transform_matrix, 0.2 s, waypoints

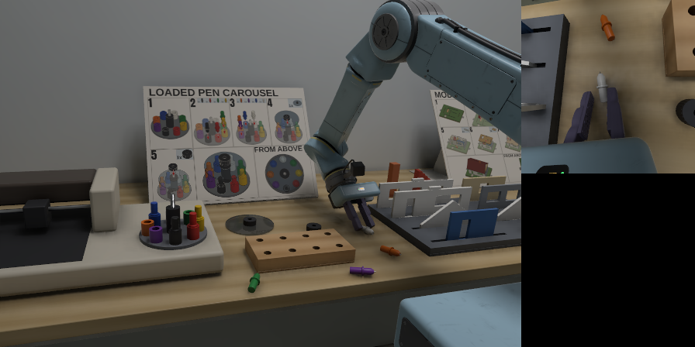R 484 104 16, -72 -13 -68, -19 98 1, 21. Camera -221 527 358, 92 -27 -29, -27 -96 4
matrix: -0.667 -0.187 -0.721 0.484 -0.131 0.982 -0.133 0.104 0.733 0.006 -0.680 0.016; gripper: 0.021

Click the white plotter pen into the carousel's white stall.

matrix: -0.668 -0.187 -0.720 0.484 -0.131 0.982 -0.134 0.103 0.733 0.005 -0.681 0.017; gripper: 0.000
